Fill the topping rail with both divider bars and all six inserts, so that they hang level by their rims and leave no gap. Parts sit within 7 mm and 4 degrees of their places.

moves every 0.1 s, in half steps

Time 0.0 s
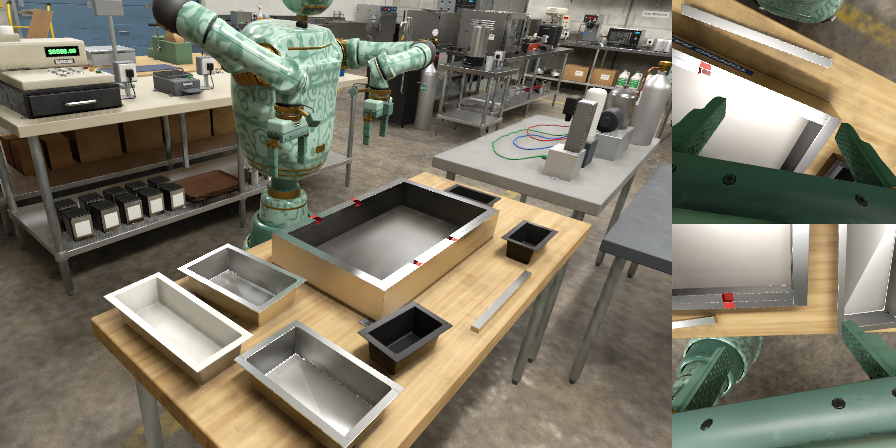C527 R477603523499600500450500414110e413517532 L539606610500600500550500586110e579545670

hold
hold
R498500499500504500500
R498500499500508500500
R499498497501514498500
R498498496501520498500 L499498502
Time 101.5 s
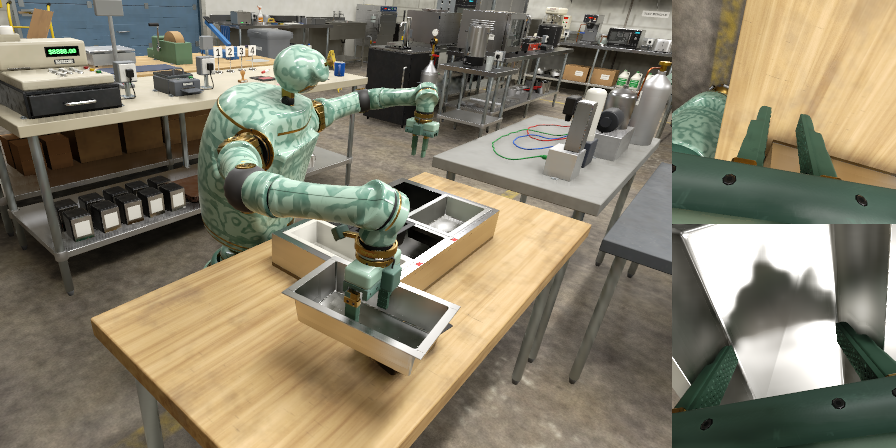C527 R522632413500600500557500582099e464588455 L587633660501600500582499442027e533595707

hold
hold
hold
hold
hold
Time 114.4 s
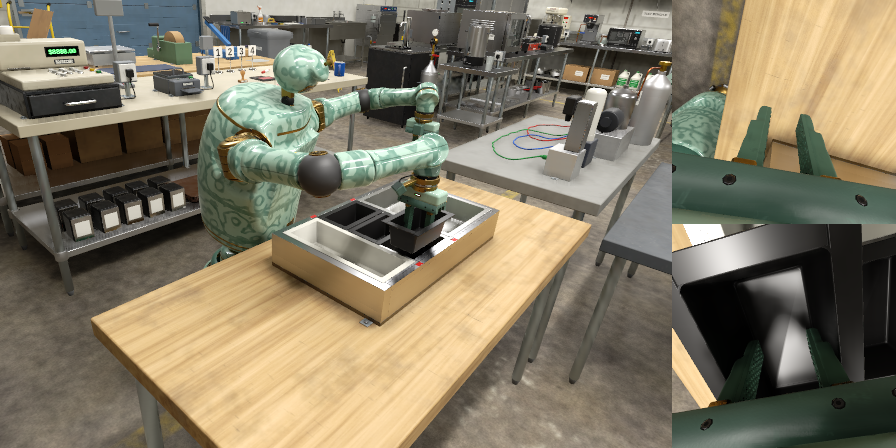C527 R561638510499600499426500567045e498585473 L587633660501600500582499442027e534595707

R508518544500498500500
R504512518
hold
hold
hold
R500518500
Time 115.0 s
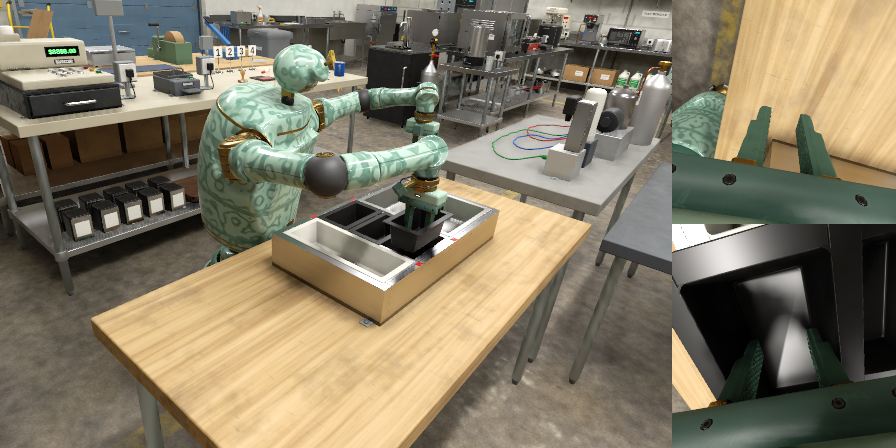C527 R562640513499600499426500567045e501587475 L587633660501600500582499442027e534595707

R500542500502500499500
R500562500
R500568500
R498556501
R498540501
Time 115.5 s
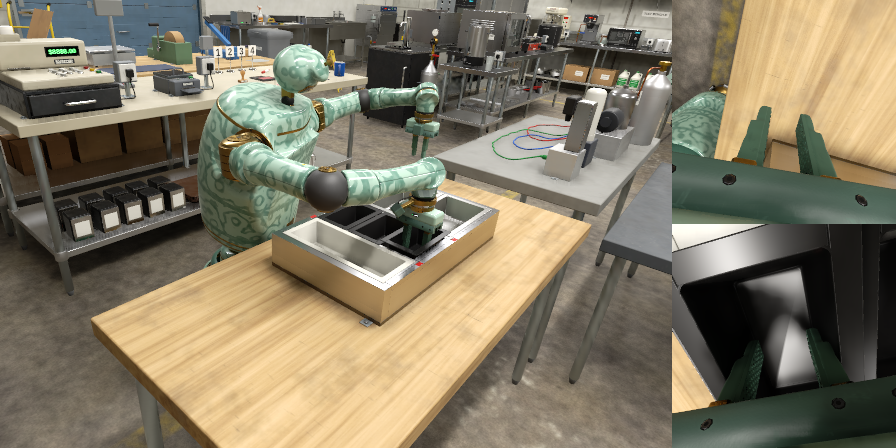C527 R562655513499600500426499567045e502595475 L587633660501600500582499442027e534595707

R500520500
R500508500499500498490
R498500501499500498490
R498496501500500500492
hold
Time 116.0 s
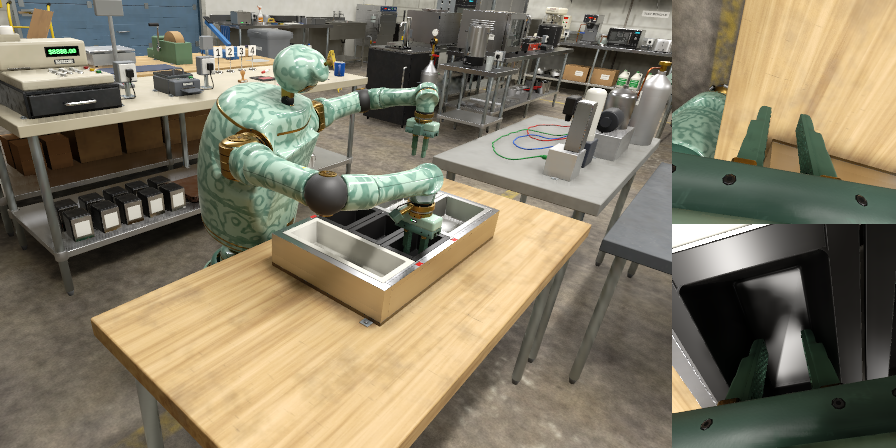C527 R562657513500600500426500567026e502597474 L587633660501600500582499442027e534595707

hold
hold
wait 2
R497478499 L498498501500500500540
R497452499 L498498501500500500540
R497424499 L498498501500500500540
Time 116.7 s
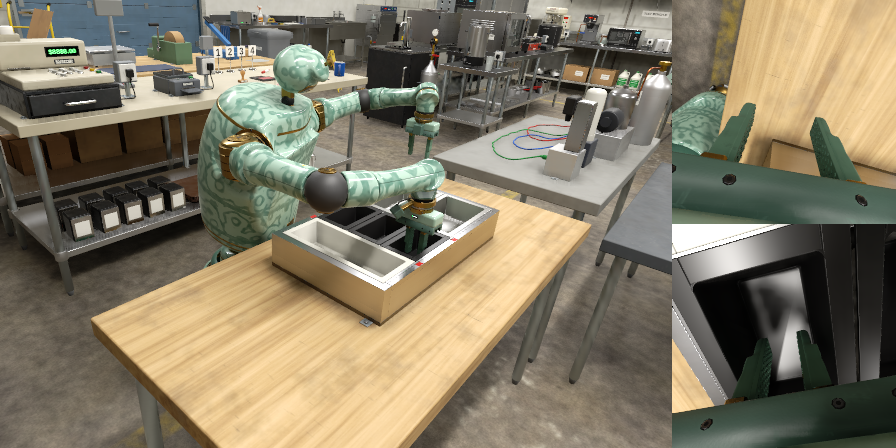C527 R562653513499600500426500567026e502594474 L587633660501600500582499442067e534595707

R494406500 L498500501500500500540
R485398501 L500500500500500500540
R475400502500500500540 L500498500500500500511
R462412500500500500540
R448426500500500500540
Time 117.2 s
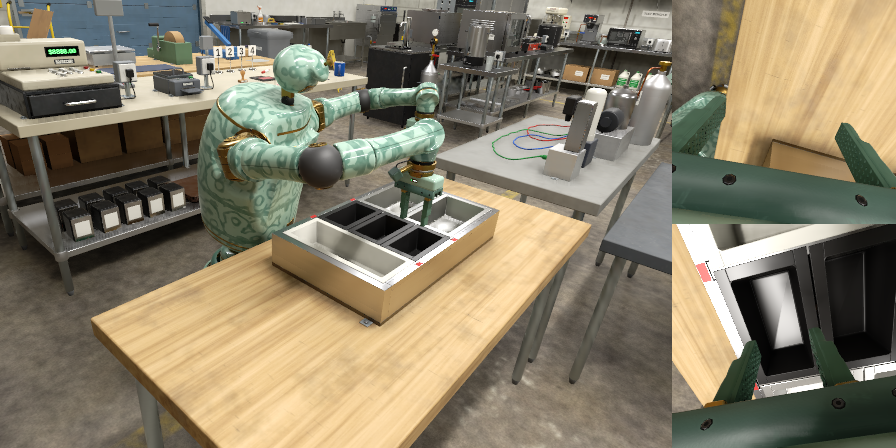C527 R557629513500600500426500567065e498580474 L587633660501600500582499442110e534595707

R429444500501500502540
R412460502499500503536
R406478502
R412490502500500500500
R430498500
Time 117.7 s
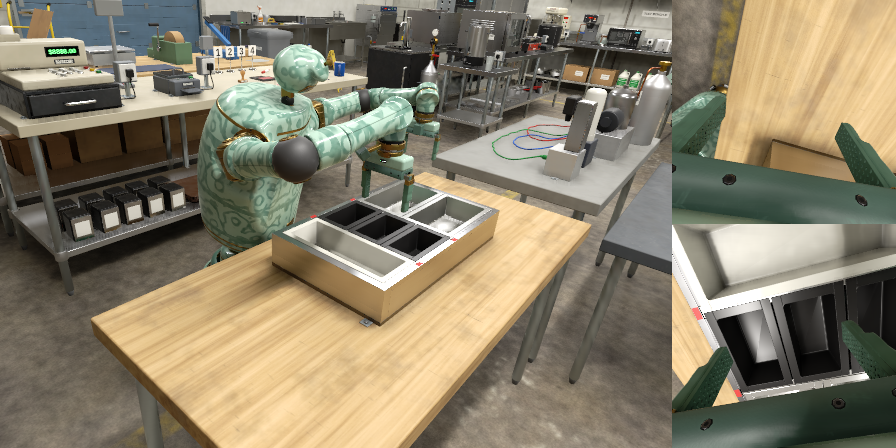C527 R537619514500600500425500567110e485576466 L587633660501600500582499442110e534595707

R454500500
R475502502 L498500501
hold
hold
hold
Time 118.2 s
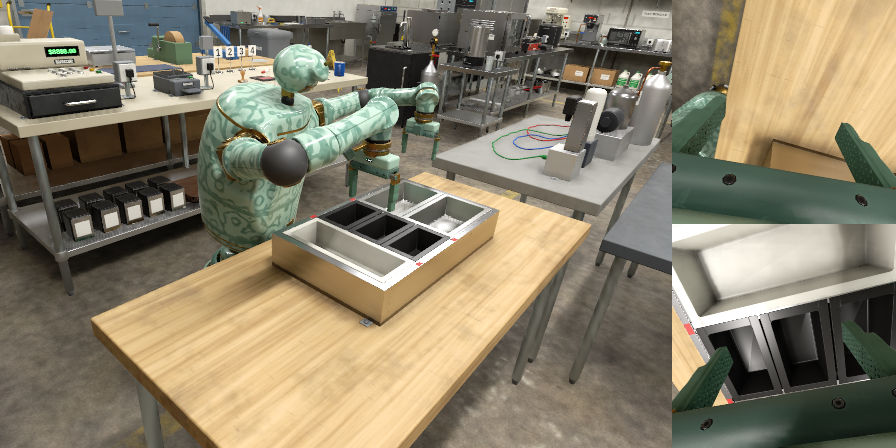C527 R530619514500600500426500567110e481577463 L587633660501600500582499442110e534595707

hold
hold
hold
hold
hold
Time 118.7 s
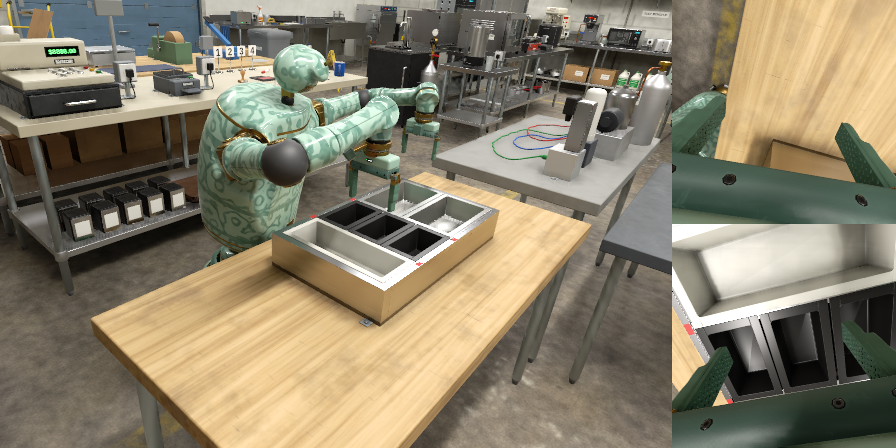C527 R530620514500600500426500567110e481577463 L587633660501600500582499442110e534595707

done
